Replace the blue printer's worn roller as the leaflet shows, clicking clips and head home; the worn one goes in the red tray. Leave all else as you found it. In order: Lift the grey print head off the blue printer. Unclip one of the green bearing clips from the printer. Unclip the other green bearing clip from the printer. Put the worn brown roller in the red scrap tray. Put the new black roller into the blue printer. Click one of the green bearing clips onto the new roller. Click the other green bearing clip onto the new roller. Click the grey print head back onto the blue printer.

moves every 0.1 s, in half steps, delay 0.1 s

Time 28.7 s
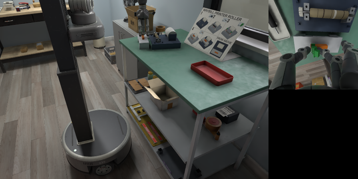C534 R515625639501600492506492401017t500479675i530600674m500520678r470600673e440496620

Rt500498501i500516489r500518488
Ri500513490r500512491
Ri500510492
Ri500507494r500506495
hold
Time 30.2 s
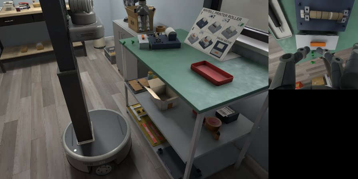C534 R515619639501600492506492401020t500477676i530625657m500521678r470625657e438493618

Rt500497501i500499501m500503501r500498501
Rt500482506i500491507m500518505r500491507
Rt500457507i500479515m500543506r500480514
Rt500440501i500471518m500553502r500472517
Rt500445495i500474515m500546497r500474515
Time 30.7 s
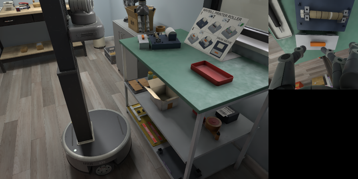C534 R515619639501600492506492401051t500463681i530617663m500537683r470617663e438493618

Rt500462492m500531494r500483509
Rt500481494m500519495
hold
hold
hold
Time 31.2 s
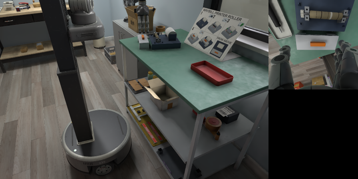C534 R515619639501600492506492401152t500409676i530591678m500589678r470591678e438493618

hold
hold
hold
hold
R507498497500490500500t500503500i500497500m500498500r500497500
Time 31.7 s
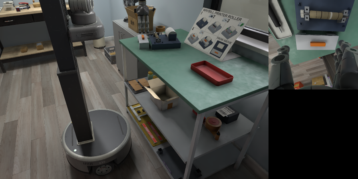C534 R515619639501600492506492401152t500407676i530591678m500590678r470591678e438493618

R515498494500478500500t500511500i500488500m500489500r500489500
R521498493502472500500t500512500i500488500m500488500r500488500
R521498493502468500500t500511500i500489500m500489500r500489500
R522496491502464500500t500509499i500490499m500490499r500489499
R522496491502464500500t500507500i500489500m500489500r500489500
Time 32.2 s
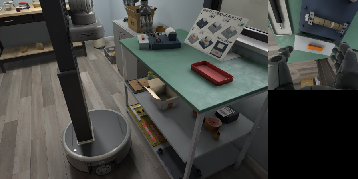C534 R520619637502600493530493405133t500420676i530577679m500577679r470577679e442491616

R522496491502466500500t500506500i500489500m500489500r500489500
R521494493502466500500t500507500i500489500m500488500r500488500
R521494493502466502500t500507500i500489500m500489500r500489500
R524494492502466502500t500508500i500489500m500489500r500489500
R524494492502466500500t500509500i500489500m500488500r500488500
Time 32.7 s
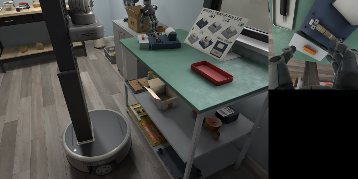C534 R525617636503600496558494419109t500429676i530562678m500561678r470561678e449488611

R521492493502466500500t500510500i500489500m500488500r500488500
R521492493502466502500t500510500i500488500m500488500r500488500
R522494491502466502500t500510500i500488500m500488500r500488500
R524496492502466500500t500510500i500488500m500489500r500489500
R521496493502466500500t500510500i500495500m500495500r500495500
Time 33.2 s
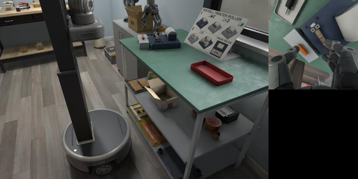C534 R532616633503600498584497445077t500442676i530543678m500542678r470542678e457486606

R521498493500466502500t500510500i500495500m500496500r500496500
R522500491500466502500t500511500
R522502491502466502500t500512500
R521502493502466502500t500502499i500497499m500497499r500497499
R521504493500466502500t500509498i500494499m500494499r500494499
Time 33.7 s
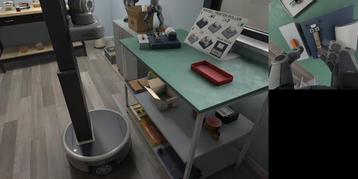C534 R538615631501600500597499476057t500456676i530537678m500537678r470537678e464486601

R521506493500466502500t500502500i500499500m500499500r500499500
R519506493502470502500t500510499i500497500m500497500r500497500
R515508494502474500500t500502500i500503500m500503500r500503500
R511514496500484500500t500501500i500502500
R504518499500492500500
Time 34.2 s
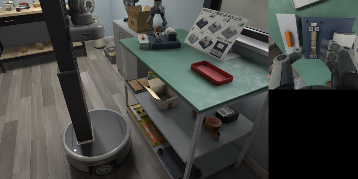C534 R543617630500600500600500505048t500463675i530535678m500534678r470535678e471488598

R502512500
hold
hold
R498500500
hold
R500500500
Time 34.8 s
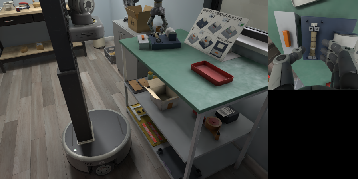C534 R543620630500600500600500507051t500462676i530536678m500536678r470537678e472489598

hold
hold
R500518500t500504500i500496500m500496500r500497500
R500536500m500490500r500490500
R502542500t500504500i500495500
R502538500t500504500i500496500m500496500r500496500
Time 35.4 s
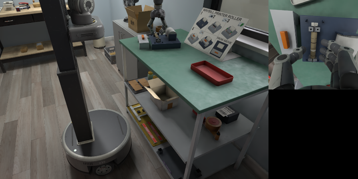C534 R543625630500600500600500507043t500465676i530533678m500531678r470532678e474492599

R498530498t500504500i500496500m500497500r500497500
R500518498t500504500i500496500
R500508500t500501500i500501500m500501500r500501500
Rt500505499i500498500m500498500r500498500
R500500500t500502500m500499500r500499500
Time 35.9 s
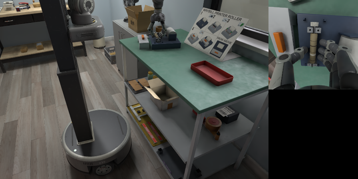C534 R544631630500600500600500507035t500469675i530529678m500527678r470528678e476495601

Rt500505499i500497500m500497500r500497500
Rt500501500
Rt500503500i500496500m500496500r500496500
Rt500503501i500496500m500496500r500496500
Ri500496500m500496500r500496500
Rt500503500i500496500m500496500r500496500
Rt500504500i500496500m500496500r500496500
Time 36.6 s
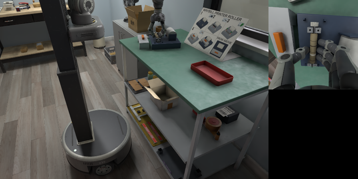C534 R544631630500600500600500507025t500474675i530524678m500522678r470523678e476495601

Rt500505500i500496500m500496500r500496500
Ri500496500m500499500r500496500
Rt500499500i500496500m500501500r500501500
Rt500502499i500499500m500499500r500499500
Rt500510496i500496498m500494498r500495498
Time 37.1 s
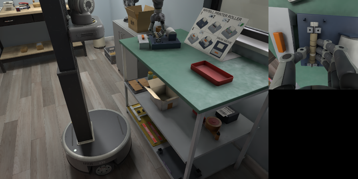C534 R544631630500600500600500507019t500477676i530519678m500520678r470519678e476495601

Rt500519493i500492497m500490497r500490497
Rt500523490i500489496m500488496r500488496
hold
Ri500489496m500488496
Rt500521491
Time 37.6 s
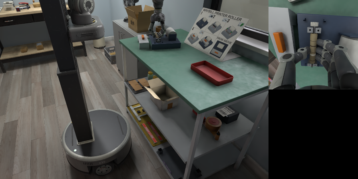C534 R544631630500600500600500507015t500479675i530518678m500518678r470518678e476495601

hold
R500498500
R500484500e489494504
R501468496e486486500
R509450479500498500500e491474480
R523440457500496500500
R537446433500494500500
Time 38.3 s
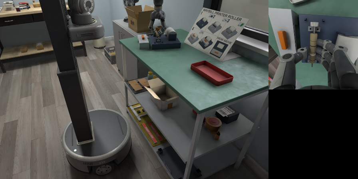C534 R544624628500600500600500508015t500479675i530518677m500518678r470518678e474492599

R545458418500494502500
R548468412500494502500
R551474411498492500500
R549478410498492500500
R549484410500492500500
